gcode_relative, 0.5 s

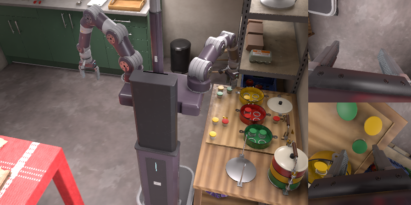R 512 -351 84, 0 0 -100, 76 65 0, 60. L 173 529 266, 0 0 -100, 0 100 0, 94. Base. Camera -1183 -337 1396, 71 23 -67, 27 -96 -5

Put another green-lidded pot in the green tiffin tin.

T1 G91 G1 X0.5 Y-0.7 Z-26.7
